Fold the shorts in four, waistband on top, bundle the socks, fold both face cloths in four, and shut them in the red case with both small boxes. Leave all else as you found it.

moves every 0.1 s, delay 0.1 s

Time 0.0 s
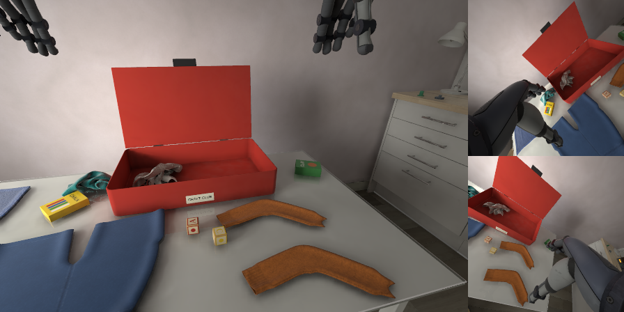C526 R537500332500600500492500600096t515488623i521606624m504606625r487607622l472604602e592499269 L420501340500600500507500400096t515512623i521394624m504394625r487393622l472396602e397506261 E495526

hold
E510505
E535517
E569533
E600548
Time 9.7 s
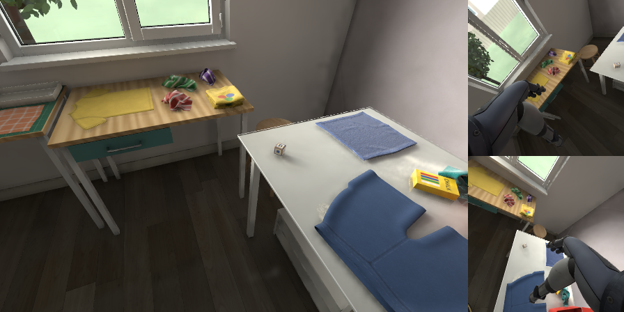C540 R545494331500600500500500600096t515488623i521606624m504606625r487607622l472604602e596492262 L430495347500600500499500400096t515512623i521394624m504394625r487393622l472396602e401499273 E500540

L501500500 B500500541
B500500535
B500500529
R501500500 L501499500 B500500522
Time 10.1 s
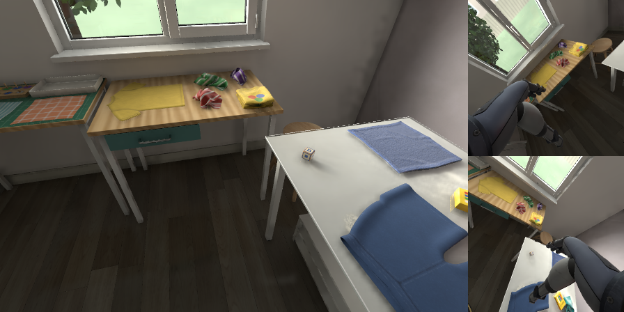C540 R545494330500600500500500600096t515488623i521606624m504606625r487607622l472604602e596492263 L430495347500600500499500400096t515512623i521394624m504394625r487393622l472396602e400499272 E500540

B500500515
R502500500 L502500500 B500500507
B504500502
B514500499
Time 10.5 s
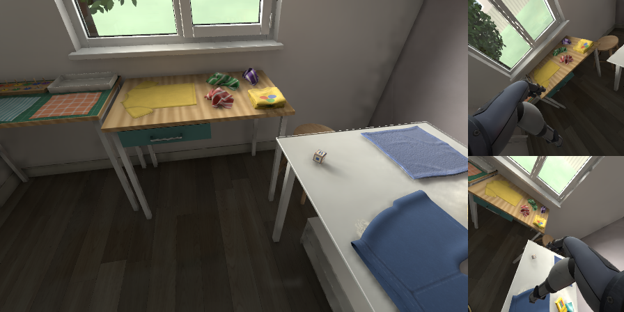C540 R545494330500600500500500600096t515488623i521606624m504606625r487607622l472604602e596492264 L430495347500600500499500400096t515512623i521394624m504394625r487393622l472396602e400499271 E500540

R500500501 B527500499
B540500499
L499503507 B551500500
B559500500
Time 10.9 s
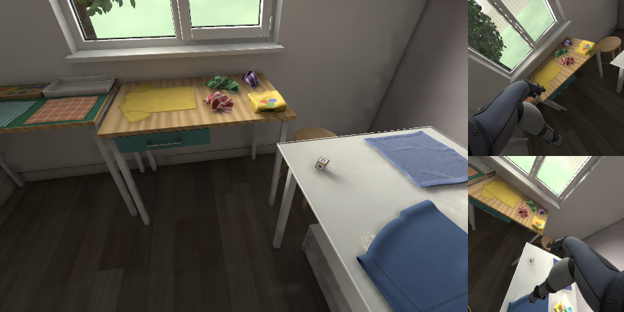C540 R545493330500600501500499600096t515488623i521606624m504606625r487607622l472604602e596492265 L430494347500600501499501400096t515512623i521394624m504394625r487393622l472396602e400499272 E500540

B563500500
B563500500
B560500500
B554500500
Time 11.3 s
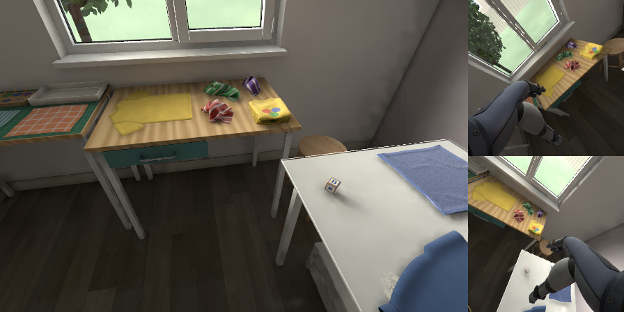C540 R545494330500600500500500600096t515488623i521606624m504606625r487607622l472604602e595492263 L430495347500600500499500400096t515512623i521394624m504394625r487393622l472396602e400499271 E500540

B545500500
B534500500
B521500500
hold
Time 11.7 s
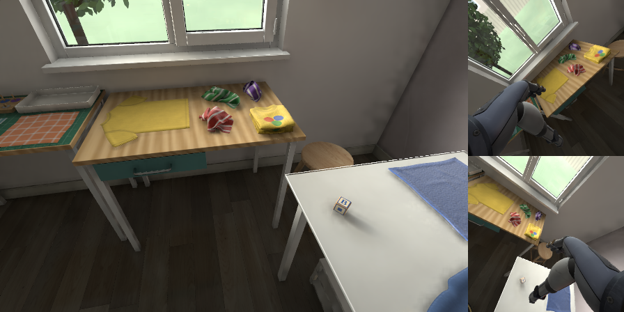C540 R545494330500600500500500600096t515488623i521606624m504606625r487607622l472604602e595492261 L430495347500600499499499400096t515512623i521394624m504394625r487393622l472396602e400499269 E500540

hold
hold
hold
hold
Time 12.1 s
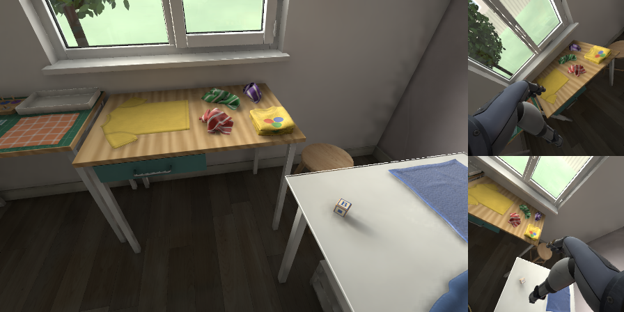C540 R545493330500600500500500600096t515488623i521606624m504606625r487607622l472604602e595492264 L430494347500600500499500400096t515512623i521394624m504394625r487393622l472396602e400499272 E500540

hold
hold
hold
hold
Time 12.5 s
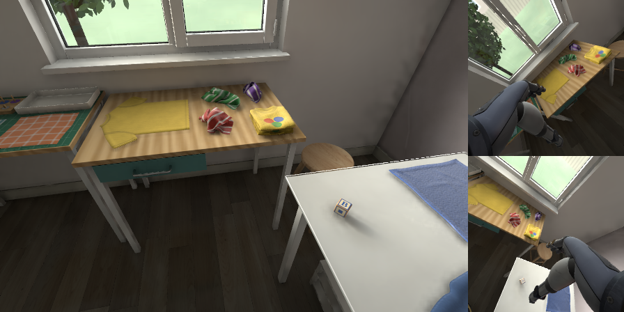C540 R545494330500600500500500600096t515488623i521606624m504606625r487607622l472604602e596492263 L430495347500600500499500400096t515512623i521394624m504394625r487393622l472396602e400499271 E500540

hold
hold
B500500498
B500500492
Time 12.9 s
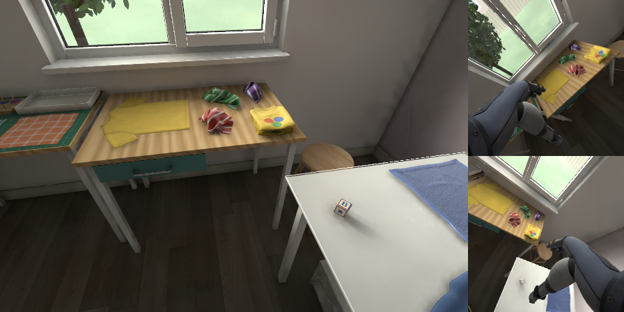C540 R545494330500600500500500600096t515488623i521606624m504606625r487607622l472604602e595492263 L430495347500600500499500400096t515512623i521394624m504394625r487393622l472396602e400499271 E500540

B500500484
B500500476
R502500500 L502500501 B500500469
B500500462
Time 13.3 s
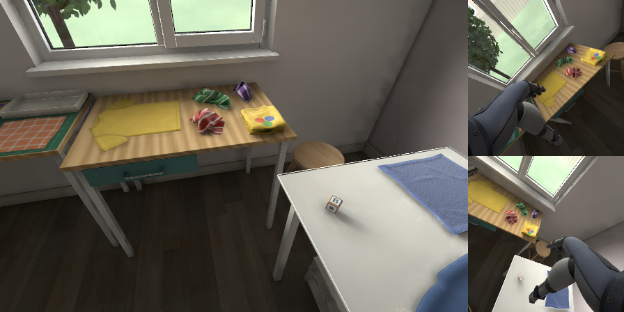C540 R545493330500600500500500600096t515488623i521606624m504606625r487607622l472604602e596492264 L430495347500600500499500400096t515512623i521394624m504394625r487393622l472396602e400499271 E500540

B500500456
R501500499 B500500450
B500500444
L502499500 B500500438
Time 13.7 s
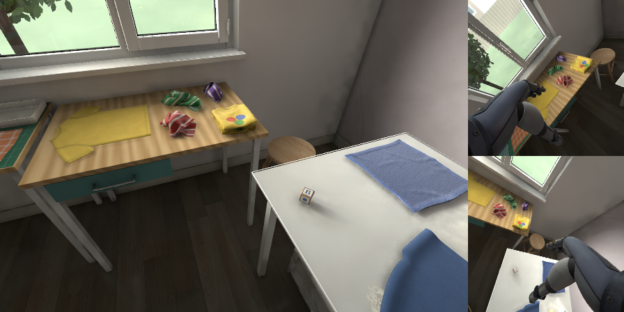C540 R546494330500600500500500600096t515488623i521606624m504606625r487607622l472604602e595492265 L430495348500600500499500400096t515512623i521394624m504394625r487393622l472396602e399499269 E500540

B500500433
B500500428
B500500425
B500500422
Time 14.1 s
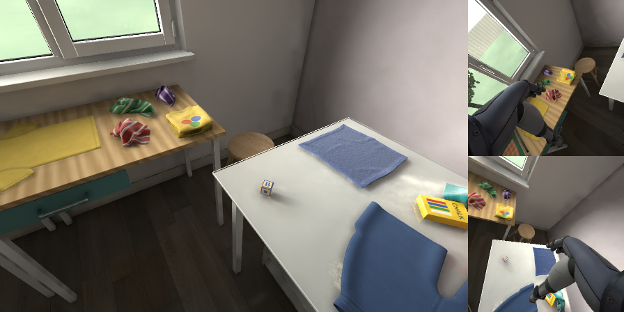C540 R546494330500600500500500600096t515488623i521606624m504606625r487607622l472604602e594492266 L430494348500600500499500400096t515512623i521394624m504394625r487393622l472396602e399499268 E500540

R501500499 B500500419
B500500416
L501500500 B500500414
B500500414
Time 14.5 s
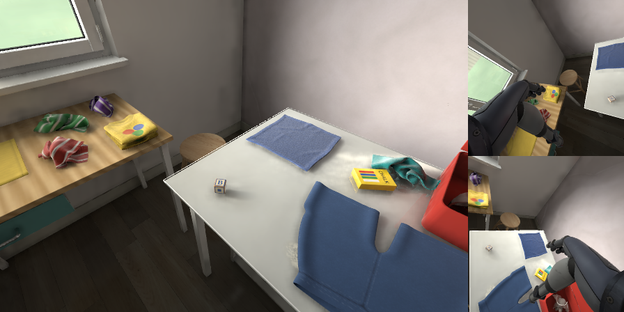C540 R546494330500600500500500600096t515488623i521606624m504606625r487607622l472604602e594492266 L431495348500600500499500400096t515512623i521394624m504394625r487393622l472396602e399499268 E500540

B500500414
B500500414
B500500415
B500500417
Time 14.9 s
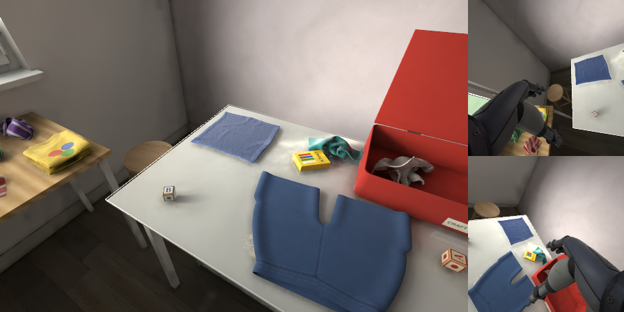C540 R546494330500600500500500600096t515488623i521606624m504606625r487607622l472604602e594492266 L431495348500600500499500400096t515512623i521394624m504394625r487393622l472396602e399499268 E500540

B500500420
B500500423
B500500427
L499500499 B500500431
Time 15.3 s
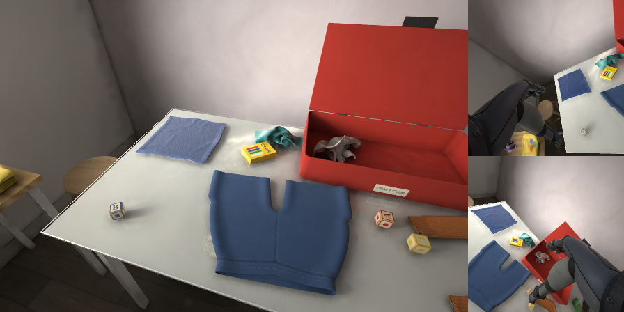C540 R546494330500600500500500600096t515488623i521606624m504606625r487607622l472604602e594492266 L431495348500600500499500400096t515512623i521394624m504394625r487393622l472396602e399499268 E500540

B500500436
R499499500 B500500441
B500500447
R499500500 L499500499 B500500453
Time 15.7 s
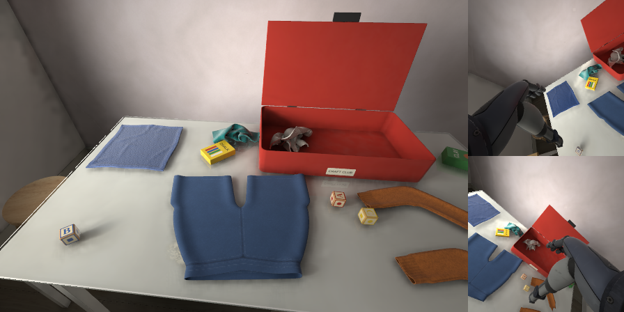C540 R546493330500600500500500600096t515488623i521606624m504606625r487607622l472604602e595492265 L431495348500600500499500400096t515512623i521394624m504394625r487393622l472396602e399499269 E500540

B500500460
B500500467
B500500474
R499500500 B500500481
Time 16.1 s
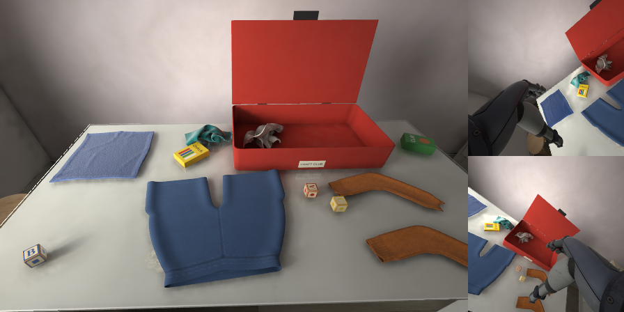C540 R546494330500600500500500600096t515488623i521606624m504606625r487607622l472604602e595492264 L430495348500600500499500400096t515512623i521394624m504394625r487393622l472396602e400499270 E500540

L498500499 B500500488
R498500500 B501500495
B508500500
B517500501
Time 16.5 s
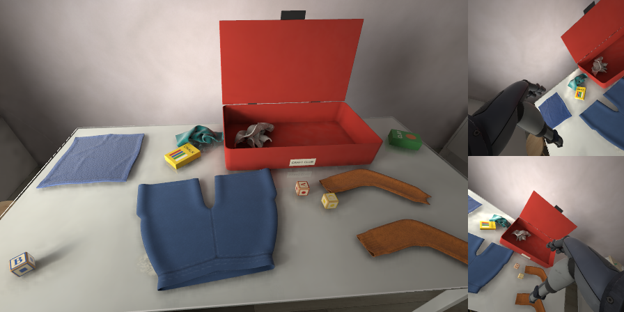C540 R545494330500600500500500600096t515488623i521606624m504606625r487607622l472604602e596492264 L430495347500600500499500400096t515512623i521394624m504394625r487393622l472396602e400499271 E500540

B519500501
B511500500
hold
hold
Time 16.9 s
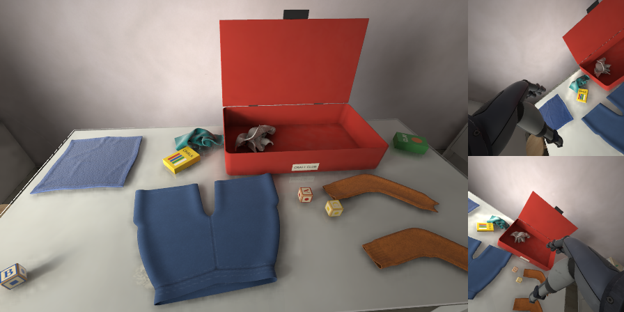C541 R545494330500600499500501600096t515488623i521606624m504606625r487607622l472604602e596492262 L430496347500600499500499400096t515512623i521394624m504394625r487393622l472396602e400499269 E500540

hold
hold
hold
hold
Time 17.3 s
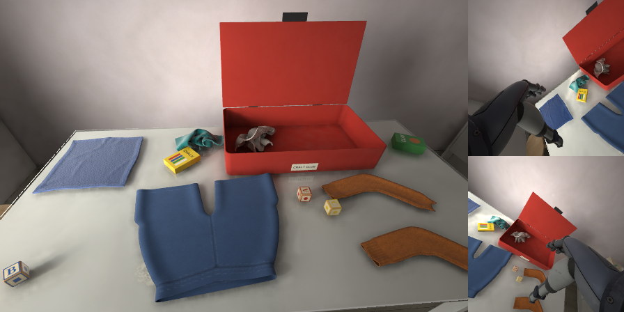C540 R545493330500600500500500600096t515488623i521606624m504606625r487607622l472604602e596492264 L430494347500600500499500400096t515512623i521394624m504394625r487393622l472396602e400499272 E500540

hold
R500498497 L500498497
hold
hold
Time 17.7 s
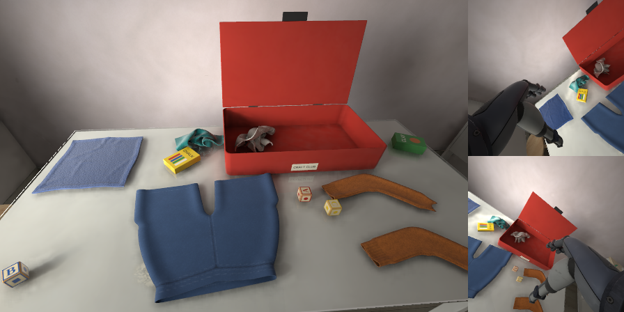C540 R545493330500600500500500600096t515488623i521606624m504606625r487607622l472604602e596492264 L430494347500600500499500400096t515512623i521394624m504394625r487393622l472396602e400499271 E500540

E504508
E513526
E522545
E525550
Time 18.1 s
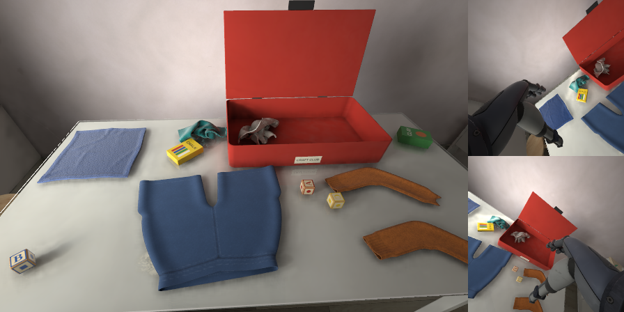C543 R548492330500600500503500600096t515488623i521606624m504606625r487607622l472604602e597491262 L433493350500600500497500400096t515512623i521394624m504394625r487393622l472396602e401498274 E502543

E518537
hold
hold
hold
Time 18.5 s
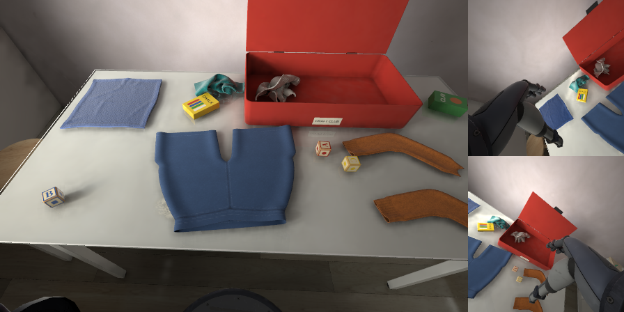C552 R556488328500600500510500600096t515488623i521606624m504606625r487607622l472604602e599487256 L443490356500600500490500401096t515512623i521394624m504394625r487393622l472396602e405494283 E506552

hold
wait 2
R501504498500499500500t500505501i500496501m500495500r500495500l500497502 L503504503500501500500t500495501i500504501m500505500r500505500l500503502
R502509496500498500500t500512501i500488501m500488500r500488500l500491505 L507508506500503500500t500489501i500512501m500512500r500512500l500509505
R503515494500496500500t500512501i500487501m500488500r500488500 L511512510500505500500t500488501i500513501m500512500r500512500
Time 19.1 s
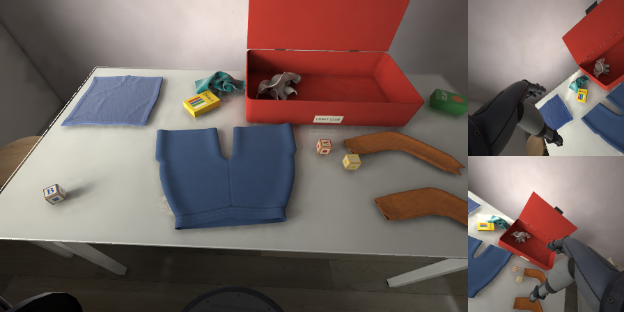C552 R556489327500600500509500600096t515491624i521603625m504603625r488603622l472603603e600487256 L444491357500600500488500401096t515509624i521397625m504397625r488396622l472397603e405494284 E506552

R504519493500495500500t500513500i500489500m500488500r500488500l501491504 L515515514500506500500t500487500i500511500m500512500r500512500l501509504
R504524491500494500500t500512500i500489500m500488500r500488500l501490503 L519520517500507500500t500488500i500511500m500512500r500512500l501510503
R503529489500492500500t500512500i500489500m500488500r500488500l500490502 L523524520500509500500t500488500i500511500m500512500r500512500l500510502
R503534488500491500500t500506500i500489500m500489500r500489500l500493501 L527529522500511500500t500494500i500511500m500511500r500511500l500507501
